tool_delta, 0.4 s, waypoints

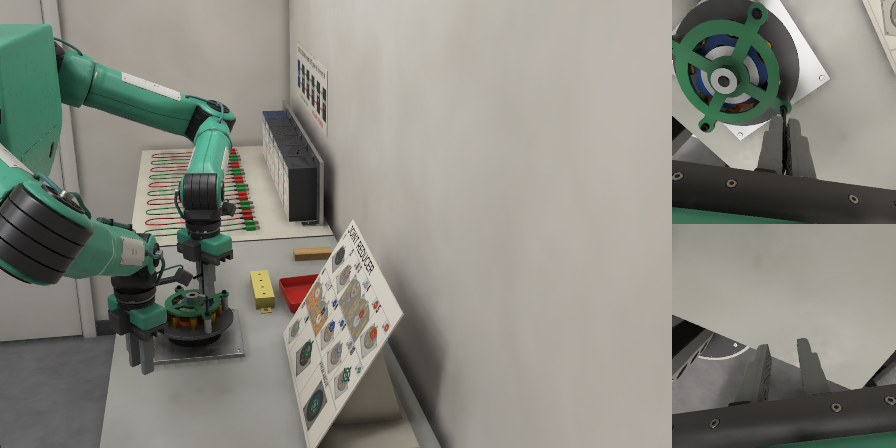R -334 722 1157, -1 100 0, 74 1 -67, 26. L -255 693 1393, 0 100 0, 81 1 -59, 5. Base. Camera 843, 0 37 93, 100 -1 0

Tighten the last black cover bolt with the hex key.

R500500500 L500502501500499562496 B500500500
